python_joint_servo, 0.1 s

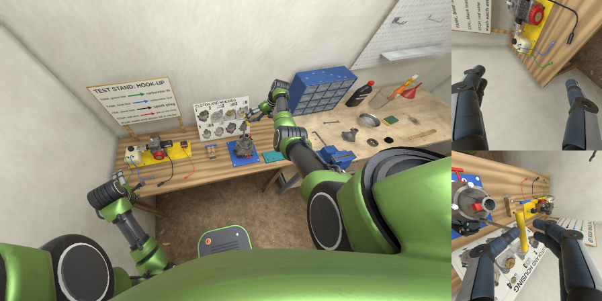R joints 18 50 42 13 -97 -110, 699 -286 1159, -4 81 -59, -2 59 81, 20, tips 0 -19 145, 12 18 147, -12 18 147. L joints 26 -15 135 0 -109 0, 425 384 1148, 69 33 -65, -58 -28 -76, 126, tips 0 75 145, 12 -74 147, -12 -74 147. Torso joints 842. Base. Head -12 58. Camera 102 -15 1833, 52 -11 -85, -21 -98 0
right.servo_j([0.317, 0.874, 0.740, 0.229, -1.699, -1.913])
right.gripper.move(0.020)
right.move_thumb(0.000, -0.019, 0.145)
right.move_index(0.012, 0.018, 0.147)
right.move_middle(-0.012, 0.018, 0.147)
left.servo_j([0.449, -0.268, 2.349, 0.002, -1.908, -0.001])
left.gripper.move(0.126)
left.move_thumb(0.000, 0.075, 0.145)
left.move_index(0.012, -0.074, 0.147)
left.move_middle(-0.012, -0.074, 0.147)
torso.move(0.842)
base.move(0.000, 0.000, 0.000)
head.move(-0.208, 1.014)

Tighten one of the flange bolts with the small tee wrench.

right.servo_j([0.304, 0.874, 0.690, 0.227, -1.649, -1.927])
right.gripper.move(0.012)
right.move_thumb(0.000, -0.016, 0.145)
right.move_index(0.012, 0.014, 0.147)
right.move_middle(-0.012, 0.013, 0.147)
left.servo_j([0.449, -0.269, 2.350, 0.002, -1.908, -0.002])
